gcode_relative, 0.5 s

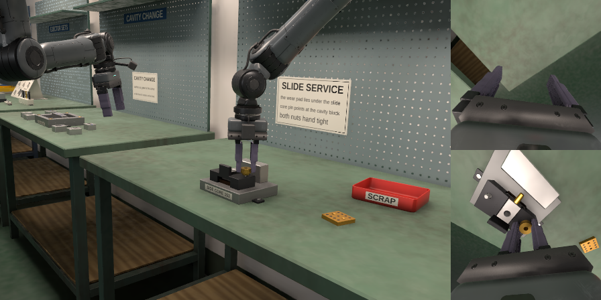R 179 -312 81, 0 0 -100, 21 -98 0, 26. L 426 164 179, 11 -13 -98, -99 -6 -10, 94. Base. Camera -834 -458 336, 96 19 -20, 20 -98 2

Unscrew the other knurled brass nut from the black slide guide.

T1 G91 G1 X0.0 Y0.4 Z0.2 A-0.1 B0.0 C64.2 S0.4
